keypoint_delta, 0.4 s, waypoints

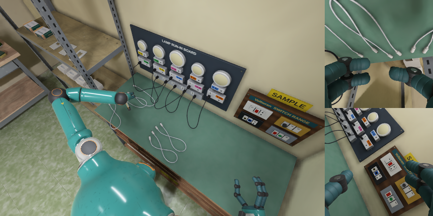R 297 765 120, 2 -7 100, 52 -85 -7, 79, tips 0 -48 146, 12 47 147, -12 48 147. L -316 889 685, -16 78 61, -93 10 -36, 24, tips 0 22 128, 12 -19 130, -12 -19 130. Base. Camera 1024, -6 83 55, 100 7 0

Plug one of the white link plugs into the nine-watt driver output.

R500500500498504500502496500t500500500i500500500m500500500 L410532522491505486493500501t500499500i500498500m500498500 B500500500
